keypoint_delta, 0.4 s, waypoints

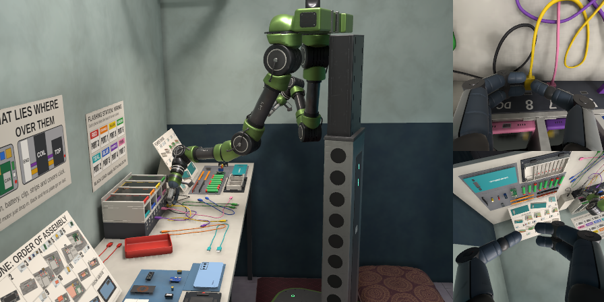R 213 389 2542, -72 68 -16, -4 -26 -96, 19, tips 0 -19 130, 12 17 131, -12 18 130. L -270 698 1955, -22 97 -8, -11 -10 -99, 7, tips 0 12 129, 12 -12 131, -12 -12 131. Base. Camera 735, -1 23 97, 100 3 0

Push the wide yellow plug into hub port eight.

R500500500500499495500501504t500500500i500500500m500500499 L490500501501500505499499493t500484488i500512494m500514491 B500500500
